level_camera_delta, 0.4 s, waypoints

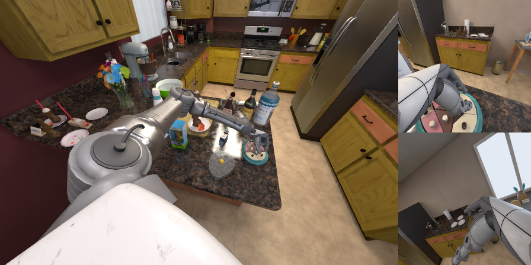R 552 34 -71, 46 42 78, 88 -13 -46, 104, tips 9 -10 133, 25 112 135, 7 113 135, -11 113 131. L 367 621 465, 23 83 -50, -92 1 -39, 11, tips 15 -31 134, 17 -70 136, 7 -47 78, -11 -44 70. Base. Head 43 45. Camera 701, 0 71 70, 100 0 0

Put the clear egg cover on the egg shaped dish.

R499500500500500500500 L450474481500472500515t498510500i499490500m500499502r500500500 B500500500 E500500
